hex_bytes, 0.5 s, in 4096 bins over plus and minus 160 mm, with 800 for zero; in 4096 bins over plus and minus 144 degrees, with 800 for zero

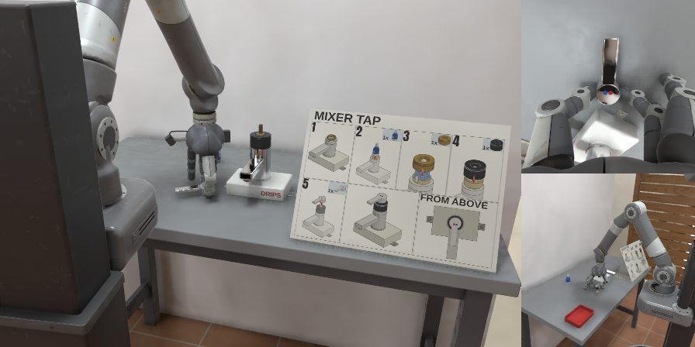R -139 503 1147, 0 100 0, -25 0 97, 34, tips 0 -31 175, 30 94 176, 0 27 177, -30 94 176. Camera 528, 0 38 93, 100 -1 0

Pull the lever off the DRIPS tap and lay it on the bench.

800800800800800800BA980060D8CC800800800800AF89A0800800800
